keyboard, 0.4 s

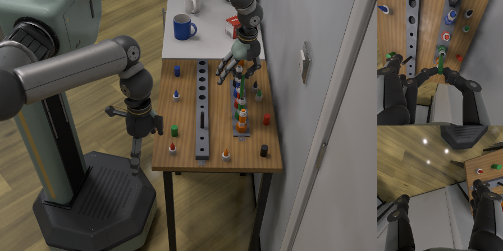R -126 896 764, 0 100 0, 25 0 97, 126, tips 0 -75 145, 23 74 147, 0 74 147, -23 74 147. L 174 945 1126, -1 100 1, 99 1 12, 7, tips 0 14 144, 23 -80 144, 0 -11 145, -23 -81 144. Base. Camera 1156, -1 73 69, 100 1 0

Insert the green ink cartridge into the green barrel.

L> d6 x7 index 0 1 1 ring 0 2 1
